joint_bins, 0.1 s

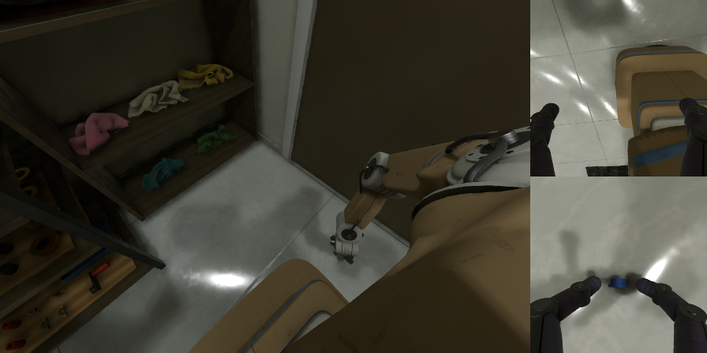R joints 50 37 -124 71 -21 -40 -41, 141 -425 41, -6 -30 -95, -98 19 0, 37, tips 0 -27 146, 0 27 146. L joints 169 31 -106 118 -84 59 -99, 330 229 678, -18 0 -98, 0 -100 0, 126, tips 0 75 146, 0 -74 147. Torso joints 36. Base. Head -40 55. Camera 190 -47 882, 44 -37 -82, -64 -77 0

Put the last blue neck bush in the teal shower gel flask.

126 125 128 122 129 131 127 75 128 128 128 128 128 128 128 128 128 128 128 128 128 255 128 128 128 128 128 128 128 128 128 128 128 128
